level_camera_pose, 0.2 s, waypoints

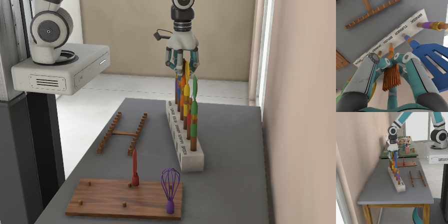R 50 445 1324, 2 100 0, 99 -2 11, 8, tips 0 -9 139, 10 -9 141, 5 12 141, -6 12 142, -10 -8 141. Base. Camera 669, 0 41 91, 100 0 0
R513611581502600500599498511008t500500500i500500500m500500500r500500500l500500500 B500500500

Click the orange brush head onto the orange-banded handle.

R513610581502600500599498511000t500508494i483511486m488481485r511480484l518512486
